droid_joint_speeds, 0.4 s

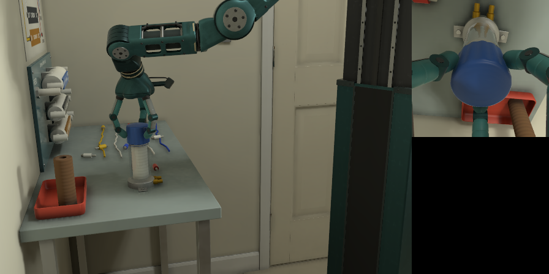R joints 35 42 46 -39 -95 -79, 444 -346 148, 0 0 -100, 73 68 0, 52, tips 0 -34 151, 30 18 151, -30 17 152. Torso joints 825. Base. Camera 977 670 440, -57 -77 -27, -80 60 -2

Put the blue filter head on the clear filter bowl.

[0.03, 0.30, -0.63, 0.16, -0.11, 0.67, 0.75, 0.000, 0.000, 0.000, 0.000, 0.000, 0.000, 0.000, 0.000, 0.000, 0.000, 0.000, 0.000, 0.000]
